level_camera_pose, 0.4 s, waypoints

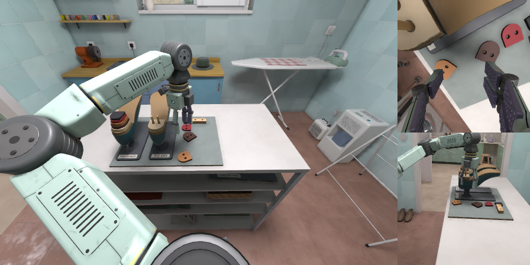R -65 346 444, -1 100 -1, 46 1 89, 65. Camera 1343, 0 66 75, 100 0 0
R484586361499600499546501589065

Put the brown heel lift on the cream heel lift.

R490604373500600500572501569065
